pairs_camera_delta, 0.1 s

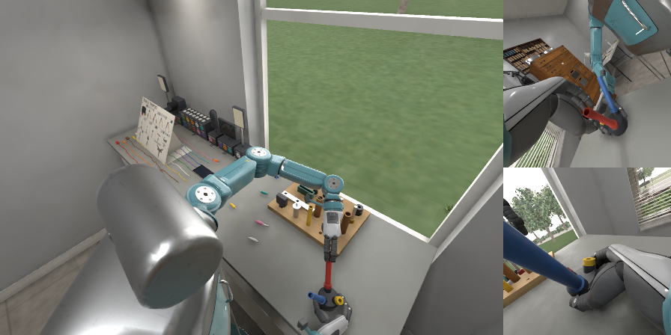R 254 434 772, 8 -33 94, 100 -1 -8, 61, tips 15 8 124, 24 83 125, 6 84 125. L 250 280 757, 4 97 23, 20 -23 95, 27, tips 15 -26 124, 24 -68 125, 7 -68 126. Base. Camera 863, -6 -76 -65

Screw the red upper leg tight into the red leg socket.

R: position x=+0 y=+0 z=+0 grip=-15 thumb thumb_x=+1 thumb_y=+19 thumb_z=-2 index index_x=+0 index_y=-9 index_z=-1 middle middle_x=-1 middle_y=-10 middle_z=-2 | L: position x=-1 y=+0 z=-1 rotation rx=-0.9 ry=-27.5 rz=-6.3 grip=-1 thumb thumb_x=+0 thumb_y=+0 thumb_z=+0 middle middle_x=+0 middle_y=+0 middle_z=+0
